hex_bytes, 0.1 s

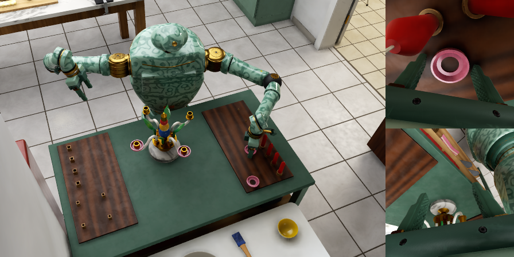R -433 1268 1218, 34 94 -3, 11 0 99, 70. L 348 1486 1075, 0 100 0, -19 0 -98, 72. Base. Camera 1509, 3 78 63, 100 -4 0

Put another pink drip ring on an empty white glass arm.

8008008008008008005C87FD7F97FF800800800B46800800800
